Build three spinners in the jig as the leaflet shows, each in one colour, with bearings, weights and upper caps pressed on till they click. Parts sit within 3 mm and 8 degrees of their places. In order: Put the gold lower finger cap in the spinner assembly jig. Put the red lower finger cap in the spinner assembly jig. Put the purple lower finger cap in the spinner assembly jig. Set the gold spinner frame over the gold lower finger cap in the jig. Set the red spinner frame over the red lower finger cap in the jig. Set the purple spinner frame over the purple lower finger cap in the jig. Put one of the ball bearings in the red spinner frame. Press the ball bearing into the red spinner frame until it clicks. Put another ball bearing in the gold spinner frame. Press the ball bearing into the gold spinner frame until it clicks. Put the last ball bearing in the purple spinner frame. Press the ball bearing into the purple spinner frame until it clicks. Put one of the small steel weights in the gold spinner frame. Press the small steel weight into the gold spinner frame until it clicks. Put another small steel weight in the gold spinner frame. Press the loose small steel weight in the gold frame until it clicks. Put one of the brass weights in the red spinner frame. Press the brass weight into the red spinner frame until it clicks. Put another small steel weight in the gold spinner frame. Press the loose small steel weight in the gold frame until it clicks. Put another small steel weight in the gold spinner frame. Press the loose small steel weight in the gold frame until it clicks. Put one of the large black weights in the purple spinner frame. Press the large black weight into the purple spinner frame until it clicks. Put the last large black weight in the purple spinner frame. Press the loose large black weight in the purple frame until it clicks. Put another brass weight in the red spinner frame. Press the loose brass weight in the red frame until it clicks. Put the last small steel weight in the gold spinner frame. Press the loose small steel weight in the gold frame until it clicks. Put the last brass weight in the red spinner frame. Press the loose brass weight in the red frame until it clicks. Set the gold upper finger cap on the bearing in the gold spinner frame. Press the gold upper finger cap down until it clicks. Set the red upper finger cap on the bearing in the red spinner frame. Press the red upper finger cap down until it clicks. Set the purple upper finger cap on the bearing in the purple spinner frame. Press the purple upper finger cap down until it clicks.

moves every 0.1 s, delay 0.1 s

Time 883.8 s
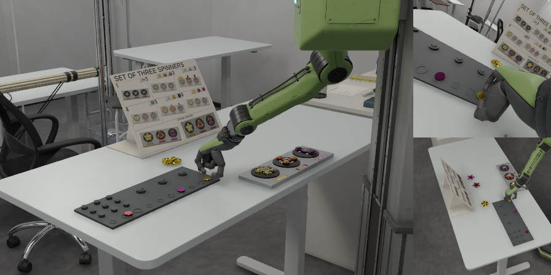C518 R503660642494600494432500573014t517527606i517567608m506543574r490540566e583570615

R500500500
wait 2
R498501502
R497503503500501500500
R497504503
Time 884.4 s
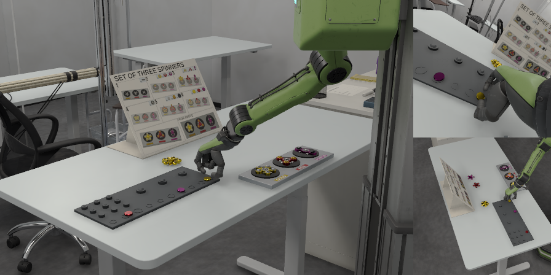C518 R503661642493600494432500573014t517527606i517567608m506543574r490540566e582570615

R498505503
R499506502
R500507501t500504500i500496500
R501505500t500505500i500495500
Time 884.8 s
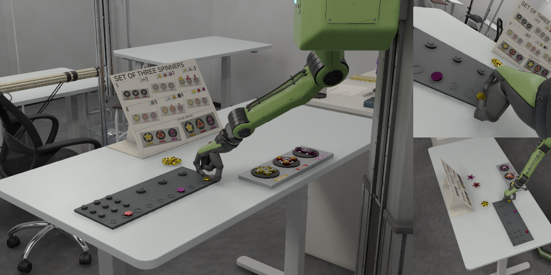C518 R502663643494600494432500574013t517527606i517567608m506543574r490540566e580571614

R501503501
R500501501i500495500
Rt500498500i500499500
Rt500500499i500498499m500500498r500500497
